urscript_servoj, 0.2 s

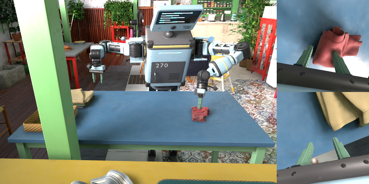R joints 117 135 -90 134 89 -89 17, 160 -545 129, 1 -1 -100, -30 -95 0, 52. L joints 127 41 -124 124 -120 55 -19, 456 158 32, 31 -13 -94, 87 -37 34, 52. Torso joints 407. Base. Camera 1696 -282 663, -92 3 -38, 3 100 -2
servoj([2.0388, 2.3497, -1.5784, 2.3382, 1.5580, -1.5574, 0.2980]) # right
rq_move(135) # right
servoj([2.2214, 0.7140, -2.1704, 2.1682, -2.0936, 0.9542, -0.3362]) # left
rq_move(134) # left
set_torso([0.407])
set_base([0.000, 0.000, 0.0000])

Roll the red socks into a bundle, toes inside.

servoj([2.0368, 2.3472, -1.5890, 2.3369, 1.5502, -1.5522, 0.2996]) # right
servoj([2.2002, 0.7153, -2.1639, 2.1588, -2.1066, 0.9504, -0.3414]) # left
set_torso([0.409])
set_base([0.000, 0.000, -0.0004])
